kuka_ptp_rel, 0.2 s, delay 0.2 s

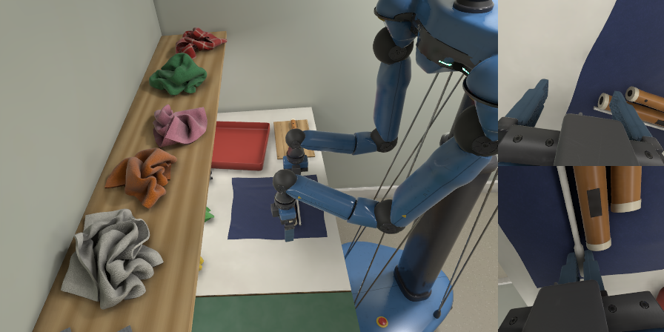R joints 11 -11 111 0 -100 -92, 361 -272 784, 0 0 -100, 99 -16 0, 12. L joints -32 15 90 0 -105 32, 461 -18 834, 0 0 -100, 0 -100 0, 94. Torso joints 689. Base. Camera 630 750 1855, -6 -73 -68, -98 16 -8

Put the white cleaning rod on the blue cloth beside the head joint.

R: PTP_REL {A1 -0.03, A2 0.40, A3 -0.60, A4 0.00, A5 0.20, A6 0.03}
R: GRIP(8.8)
